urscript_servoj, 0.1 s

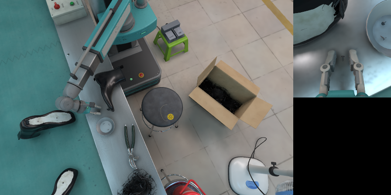R joints 47 73 73 39 -105 72, 530 -335 764, 26 61 -75, 92 -39 0, 21. Torso joints 409. Camera 864 -187 1745, -29 13 -95, 40 92 0
servoj([0.8125, 0.073, 0.073, 0.6804, -1.8385, 1.2513])
rq_move(178)
set_torso([0.409])

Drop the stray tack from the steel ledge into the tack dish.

servoj([0.8144, 0.073, 0.073, 0.6891, -1.8423, 1.2522])
rq_move(214)
set_torso([0.407])
